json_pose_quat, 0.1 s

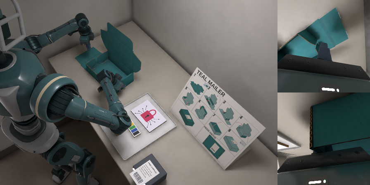R 485 -171 30, 54 -14 -83, 25 97 0, 9. L 555 128 114, -1 -3 -100, 88 48 -2, 0. Base. Camera -225 -775 1234, 48 33 -81, 55 -83 -2
{"right": {"position": [0.485, -0.171, 0.030], "rotation": [0.289, 0.120, 0.949, -0.035], "gripper": 0.009}, "left": {"position": [0.555, 0.128, 0.114], "rotation": [0.004, 0.508, 0.861, -0.016], "gripper": 0.000}, "base": [0.000, 0.000, 0.000]}

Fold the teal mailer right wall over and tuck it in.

{"right": {"position": [0.471, -0.206, 0.024], "rotation": [0.294, 0.131, 0.946, -0.045], "gripper": 0.004}, "left": {"position": [0.555, 0.111, 0.112], "rotation": [0.003, 0.447, 0.894, -0.019]}}
